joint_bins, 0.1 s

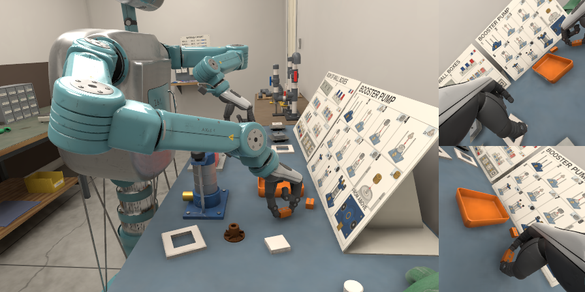R joints 72 66 -87 105 62 -37 20, 504 -286 21, -1 1 -100, 88 48 0, 14, tips 15 27 124, 15 67 126, 6 45 62. L joints 96 18 -98 130 49 -98 112, 390 25 129, -3 -1 -100, -100 0 3, 32, tips 15 -14 124, 15 -79 125, 6 -43 74. Torso joints 275. Base. Camera 454 -885 382, -14 94 -31, 99 13 -7

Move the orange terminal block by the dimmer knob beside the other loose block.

127 128 128 127 127 130 128 1 128 128 128 128 128 128 128 128 128 128 128 128 128 128 128 128 86 128 128 128 128 128 128 128 128 128 128 128 128 128
